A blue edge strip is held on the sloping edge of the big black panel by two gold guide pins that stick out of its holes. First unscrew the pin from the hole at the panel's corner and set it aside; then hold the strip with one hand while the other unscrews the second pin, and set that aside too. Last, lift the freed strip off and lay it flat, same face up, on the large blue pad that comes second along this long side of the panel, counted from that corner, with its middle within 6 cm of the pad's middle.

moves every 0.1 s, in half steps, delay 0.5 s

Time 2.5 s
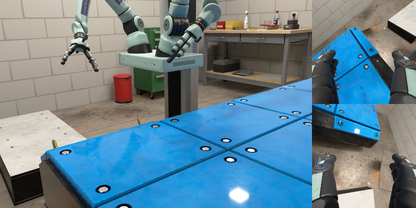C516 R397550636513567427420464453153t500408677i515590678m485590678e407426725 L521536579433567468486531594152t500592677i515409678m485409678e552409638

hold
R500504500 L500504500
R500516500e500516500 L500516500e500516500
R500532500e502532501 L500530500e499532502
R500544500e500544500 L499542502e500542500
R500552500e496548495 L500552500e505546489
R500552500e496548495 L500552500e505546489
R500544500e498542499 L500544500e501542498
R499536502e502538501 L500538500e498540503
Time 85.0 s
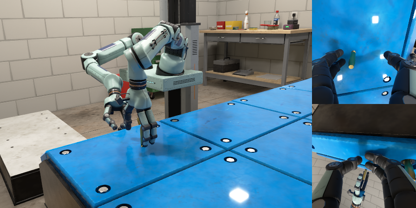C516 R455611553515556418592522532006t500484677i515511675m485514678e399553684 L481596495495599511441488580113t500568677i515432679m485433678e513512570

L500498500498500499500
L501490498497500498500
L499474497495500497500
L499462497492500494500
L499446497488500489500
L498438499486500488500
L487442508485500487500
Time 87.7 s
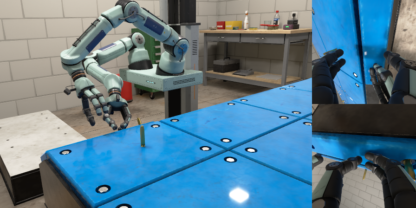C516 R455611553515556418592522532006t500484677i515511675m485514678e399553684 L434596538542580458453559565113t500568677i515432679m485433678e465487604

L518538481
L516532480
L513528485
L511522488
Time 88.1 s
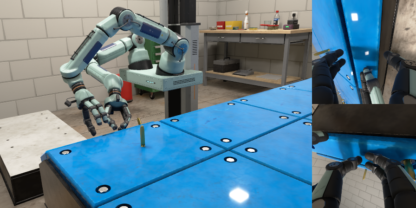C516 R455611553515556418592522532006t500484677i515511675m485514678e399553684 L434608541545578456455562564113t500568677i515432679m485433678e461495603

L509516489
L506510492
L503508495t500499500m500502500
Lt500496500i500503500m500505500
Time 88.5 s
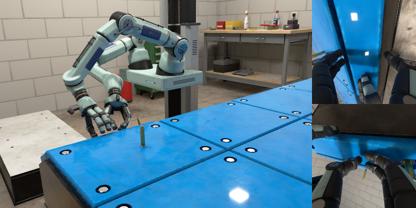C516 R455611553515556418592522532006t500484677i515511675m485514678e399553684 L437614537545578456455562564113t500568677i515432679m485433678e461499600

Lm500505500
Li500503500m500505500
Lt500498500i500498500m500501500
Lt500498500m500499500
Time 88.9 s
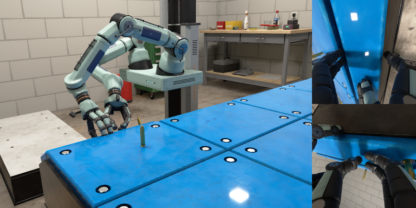C516 R455611553515556418592522532006t500484677i515511675m485514678e399553684 L438616536545578456454562564113t500568677i515433679m485433678e461501599

Lt500498500m500499500
Lt500497500
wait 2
Lt500501500i500501500m500503501
Lt500497500i500504500m500506500
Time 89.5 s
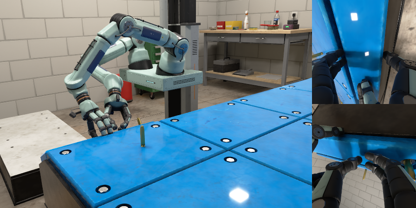C516 R455611553515556418592522532006t500484677i515511675m485514678e399553684 L438617536545578456455562564106t500562677i515433679m485435678e461501599

Lt500493500i500507500m500509500
Lt500492500i500506500m500507500
Lt500491500i500506500m500507500
hold
Lt500491500m500508500
Li500506501m500508501
hold
R513526495t500498500i500546509m500503500
R512522496t500494500i500550507m500507500
R510516499t500491500i500556506m500510500
R508504506t500492500i500557505 L502502497
R503494509i500554503
R500480514i500546502 L503502495
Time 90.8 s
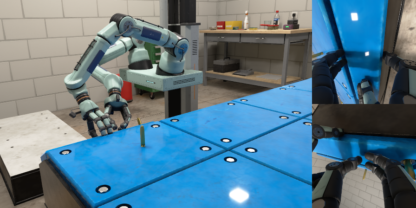C516 R455611553515556418592522532007t500484677i515511675m485514678e399553684 L438616536545577456455563563102t500561677i515435678m485438678e461501600

R497468519502500497500i500533501
R502460526506504492500i500513500
R508456532512508489500i500474500 L504502493
R522464536521510483500i500460499
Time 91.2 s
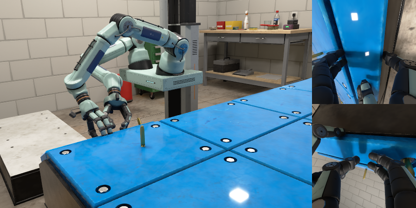C516 R454608554516556418592522532030t500475677i515531678m485523678e397551685 L438616536545577456455563563102t500561677i515435679m485438678e461500600

R534472540527514477500i500463497
R545484540535518473500i500478497 L503502495
R556492538538518472500e521456476
R555498530534518475500e527470475
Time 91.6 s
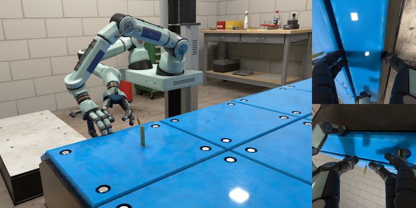C516 R454601559517558420593516532050t500474677i515567681m485524678e393544687 L438616536545578456455563564102t500562676i515436679m485439678e461500600

R548504525531516480500e527478475
R535502516524512485500 L504502493
R525510512517508490500 Li500504500m500505500
R512506503509504494500
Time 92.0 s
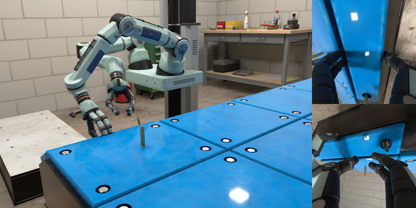C516 R462596568520570432597494522029t500474677i515527678m485524678e395533684 L438616536545578456455563564102t500562676i515436679m485439678e461501600

R507506500 L503502495
hold
hold
hold
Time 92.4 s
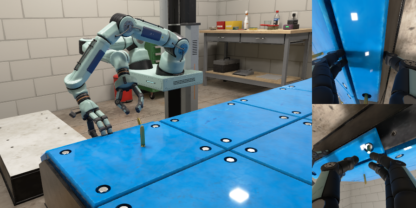C516 R471597573523580444597478508028t500474677i515525678m485524678e399530680 L439616536545578456455562564102t500563676i515436679m485440678e461500600

R501506498502506497500t500502500i500499500
R503514495503510492500t500505499i500496499m500497500
R508522491504514491500t500501500i500499500m500499500
R511530488506520487500t500501500i500499500
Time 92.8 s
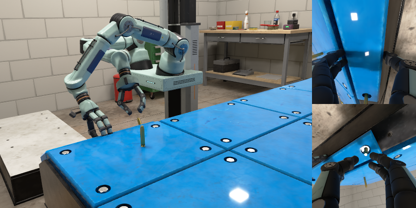C516 R472598573524581446597476507028t500474677i515525678m485524678e400530679 L439616536545578456455562564102t500562676i515436678m485439678e461500600

R513532485505518489500
R510532485503514492500t500503499i500498499m500498499
R511530488502508494500t500501500i500499500m500499500e512526493
R507524490m500500501e512528493
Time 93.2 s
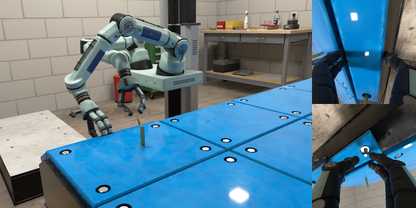C516 R473600572524581446596471500024t500477676i515523678m485523678e401531678 L439616536545578456455562564102t500562676i515436678m485439678e461500600

R504516493t500502500i500498500m500498500e509518494
R503510495t500500501i500499500m500499500
Rt500504500i500496500m500496500
Rt500504500i500496500m500496500
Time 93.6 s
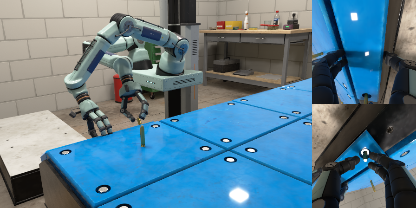C516 R476607569524581446593465489022t500478676i515522677m485522677e405536676 L439616536545578456455562564102t500562676i515436678m485439678e461500600

Rt500505500i500496500m500496500
Rt500505500i500496500m500495500
Rt500504500i500496500m500495500
Rt500505500i500496500m500495500
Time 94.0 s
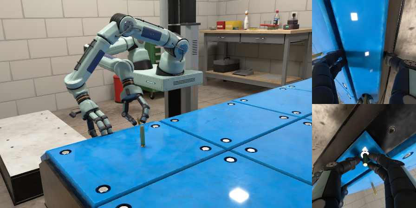C516 R476610568524581446593465489020t500479677i515521678m485521678e406538675 L439616536545578456455562564102t500562676i515436678m485439678e461500600

Rt500502500i500496500m500495500
Rt500499500i500496500m500495500
Ri500495500m500501500
Rt500503499i500499500m500499499
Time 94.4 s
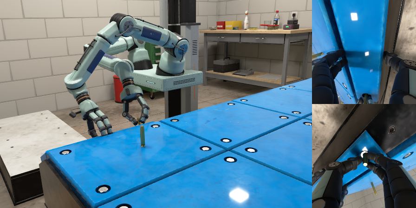C516 R476610568524581446593465489008t500485677i515516678m485515678e406538675 L439616536545578456455562564102t500562676i515436678m485439678e461500600

Rt500507498i500498499m500496498
Rt500506499i500500499m500496499
Rt500504499i500499499
Rm500497499
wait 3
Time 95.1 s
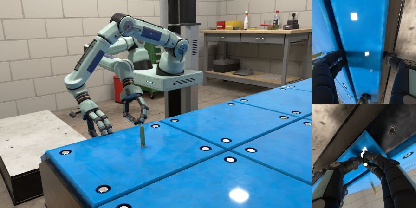C516 R476610568524581446593465489003t500487677i515512678m485512678e406538675 L439616536545578456455562564102t500562676i515436678m485439678e461500600

hold
R503500499
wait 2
R504500498t500507497i500496498m500495498
R506498499499496502500t500516493i500490496m500488495
R506498499494480513500t500525486i500482492m500481491
R506498499489462524500t500529483i500480490m500479489
R506498499484446535500t500529483i500482491m500479489
R509496501481436543500m500480490e505496496
R511494505480432544500t500525486i500493497e500498500
R511496505480430544500e501496498
R510496507482430545500e501492498
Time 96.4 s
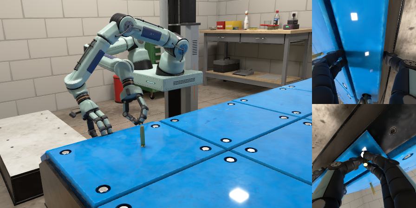C516 R476610568524581446596471499000t500488676i515506675m485509677e406538675 L439616536545578456455562564102t500562676i515436678m485439678e461500600

R509498508482430545500e501492498
R508500510482430545500e500494500
R508500510482430545500e497494501
R507502512480430547500t500527484i500493496m500484492
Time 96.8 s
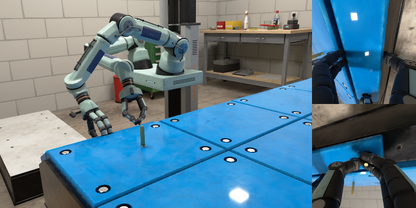C516 R476610567524581446590503543000t500491675i515498671m485506675e407537675 L439616536545578456455562564102t500562676i515436678m485439678e461500600

R505502511482430545500
R504504512482432545500
R501504513480432547500e495498504 L506500494
R501504513480432547500
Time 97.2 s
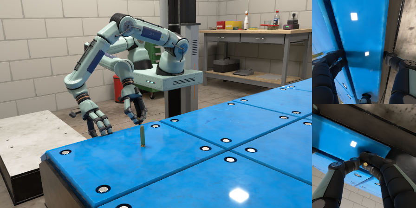C516 R476609567524581446552536578000t500490675i515497672m485504675e407536674 L438616536545578456455562564102t500563676i515436678m485439678e461500600

R499506512482432545500
R498506511482432548500e499496502
R495506511482432548500e495500504
R493506510480432547500
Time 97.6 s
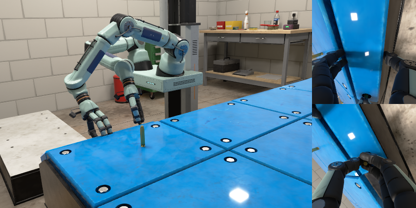C516 R477609567524580446494557582000t500490675i515497672m485502674e408535674 L438616536545578456455562564102t500562676i515436678m485439678e462500600

R492506509480432547500 Li500503500
R492506509482432548500
R491506506482432548500e496494502
R489506505480434547500
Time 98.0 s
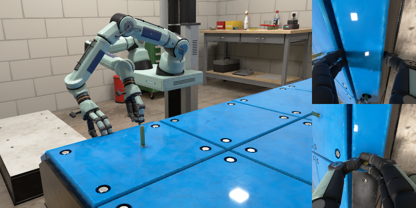C516 R478608567525580446439556556000t500490675i515498672m485498672e408534674 L439616536545578456455562564103t500563676i515437678m485440678e461500599

R488504504479434549500
R487504501479432549500e497496501 L503500495
R486504500479432549500e496500502
R485502497479434546500t500527485i500491496m500490495e496500502
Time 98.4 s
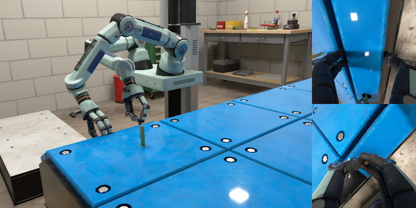C516 R479608568525580446407535508000t500491675i515498672m485498672e408532673 L439616536545578456455562564103t500563676i515437678m485439678e462501600

R486500496479434546500e499498502
R487500494478434548500e501496498
R488498492478434548500e500496500
R489498491478434548500e501496498
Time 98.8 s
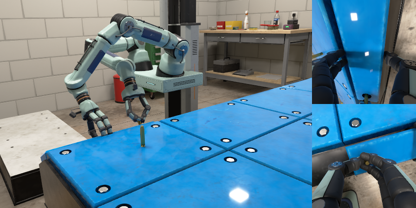C516 R479609569525581447409501458000t500491675i515498672m485498672e408532674 L439616536545578456455562564103t500563676i515437678m485439678e462501600

R491496489478432548500e501494498
R492496490479432546500e502494497
R495494489479434546500e502496497
R498494489478434548500e505498496
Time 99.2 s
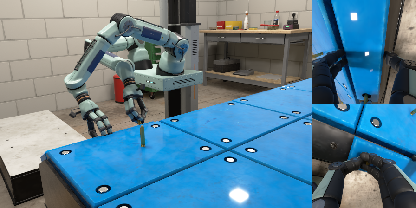C516 R478610570525581447446466423000t500491675i515498672m485498673e407532674 L439616536545578456455562564103t500563676i515437678m485439678e461500600

R501494488478432548500e506498494
R502494489479432546500e506496494
R503494492480440540500t500520489i500498499m500496498e505496496
R503496495483450532500t500504497i500510504m500508503e502498497
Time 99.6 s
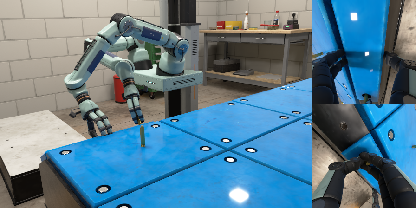C516 R477610570525581447502445417000t500491675i515497672m485498673e407531674 L439616536545578456455562564103t500563676i515437678m485439678e461500600

R505496496489470519500t500491501i500520506m500518505
Rt500489501i500520506m500519505
Ri500522507m500521506
Rt500495501i500523507m500521505
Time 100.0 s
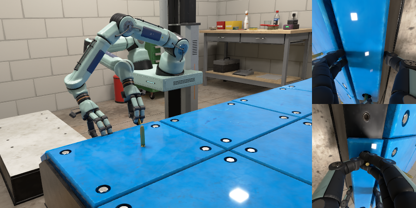C516 R476610569524581447558444440000t500491675i515497672m485498673e407531674 L439616536545578456455562564103t500563676i515437678m485439678e461500600

Ri500525507m500521505
Ri500527507m500521505
R506494494i500523506m500515503 L503500495
Ri500500501m500499500 L503500495
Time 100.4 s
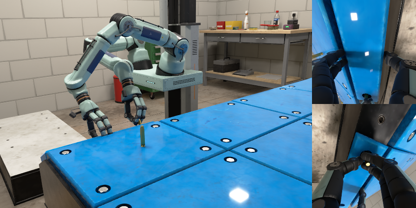C516 R475610569524581447573449455000t500483676i515503673m485505674e406531675 L439617536545578456455562564103t500563676i515437678m485439678e461500599

R497500501i500491498m500492499
Ri500488498m500490499
R500500500503508495500
R500500500508524484500m500497499
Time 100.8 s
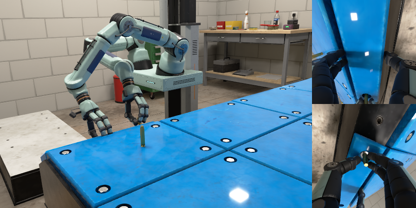C516 R477609569525581446573448456024t500480677i515527680m485526679e407530674 L439616536545578456455562564103t500564676i515437678m485439678e462500599

R500500500512542472500
R502500501516558462500e497506501
R502500501519566457500
R504500501520566456500
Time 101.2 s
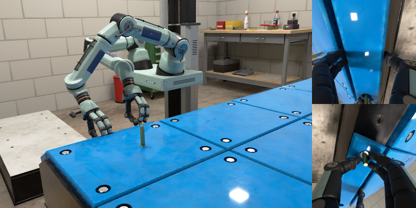C516 R477610569524581446573448455019t500480677i515521679m485521679e407530674 L439616536545578456455562564103t500563676i515437678m485439678e462500600

R504498501518566455500e498502499
R502500501518568455500
R502500501520568456500e499510502
R503498499520566456500 L503500495
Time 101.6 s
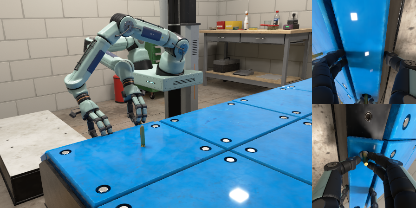C516 R477610569524581446539441429016t500480677i515519679m485519678e407531674 L439617536545578456455562564103t500563676i515437678m485439678e462500600

R503500499518566455500
R501500498518568455500
R501498498520568456500e499506502
R501498498520566456500
